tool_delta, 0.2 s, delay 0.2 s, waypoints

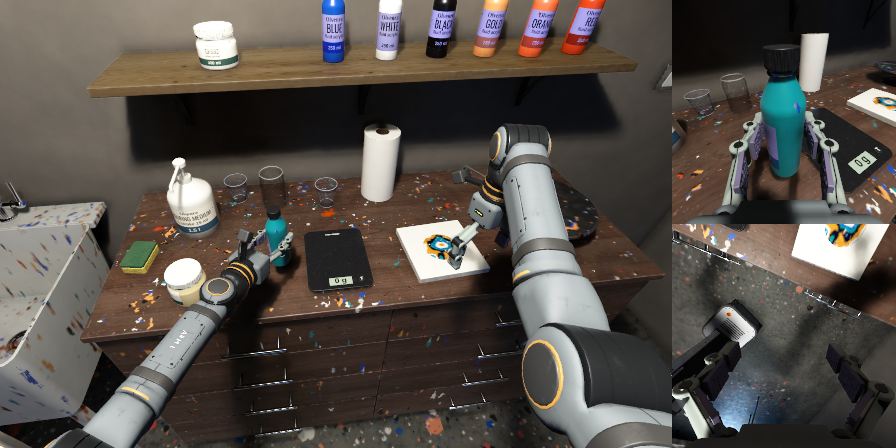R 268 492 455, 0 100 0, 89 0 46, 106. L -143 597 612, 36 16 92, 93 1 -37, 48. Head 21 42. Camera 1622, 0 67 74, 100 0 0

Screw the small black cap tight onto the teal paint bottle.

R500500500500500501500 L484433491537500494491
